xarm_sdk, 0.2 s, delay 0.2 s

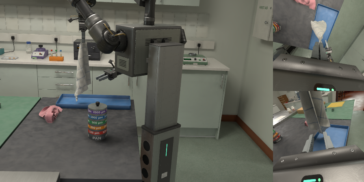R 500 66 186, 4 96 -28, 100 -4 0, 32. L 490 192 466, 1 0 -100, 85 -53 0, 2. Base. Camera -1247 1080 743, 75 -59 -30, -60 -80 5
right.set_servo_cartesian([499.8, 66.3, 185.6, -179.2, -74.0, 86.8])
right.set_gripper_position(244)
left.set_servo_cartesian([490.3, 191.9, 465.6, 179.8, -0.4, 57.7])
left.set_gripper_position(14)
base.move(0.0, 0.0, 0.0)

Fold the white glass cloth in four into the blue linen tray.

right.set_servo_cartesian([513.3, 86.3, 178.9, -179.5, -74.0, 95.0])
right.set_gripper_position(198)
left.set_servo_cartesian([490.3, 192.0, 465.6, 179.8, -0.4, 57.7])
left.set_gripper_position(0)
